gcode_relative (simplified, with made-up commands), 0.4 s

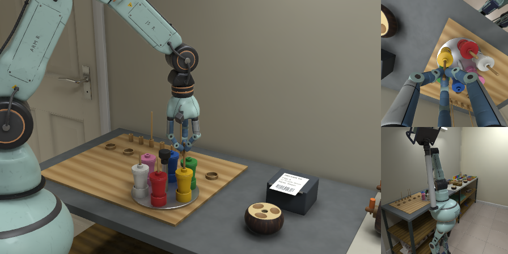R 364 -253 187, 2 -2 -100, 3 100 -1, 3, tips 0 -10 147, 8 5 146, -8 5 146. Base. Camera -617 -914 683, 79 51 -35, 55 -84 1

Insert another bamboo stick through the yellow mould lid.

G91 G1 X0.3 Y-0.5 Z-29.2 A0.0 B0.0 C0.0 S0.0
